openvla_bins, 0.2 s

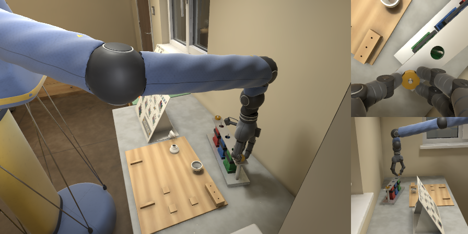R 266 157 789, 4 84 54, 64 -44 63, 21, tips 0 -23 177, 15 21 178, -15 20 178. Base. Camera 1471, -4 -84 -54

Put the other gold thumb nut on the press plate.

128 128 128 131 191 167 10 128 128 128 128 128 128 128 128 128 128 128 128
